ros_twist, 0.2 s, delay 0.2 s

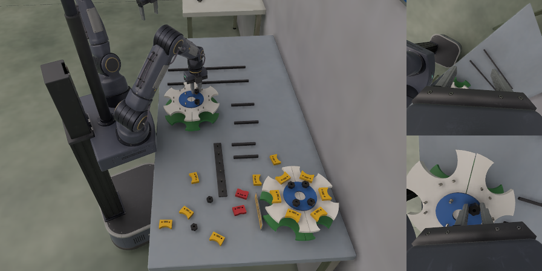R 443 -5 967, 0 0 -100, 100 -3 0, 26. L 365 387 1222, 0 0 -100, 92 39 0, 81. Base. Camera -81 -1185 2036, 29 61 -74, 90 -44 -1

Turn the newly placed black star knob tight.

right_twist: {linear: {x: -0.002, y: -0.004, z: 0.000}, angular: {x: -0.03, y: 0.03, z: -2.09}}
right_gripper: {position: 0.015}
left_twist: {linear: {x: 0.000, y: 0.000, z: 0.000}, angular: {x: 0.00, y: 0.00, z: 0.00}}
left_gripper: {position: 0.081}
cmd_vel: {linear: {x: 0.000, y: 0.000}, angular: {z: 0.00}}
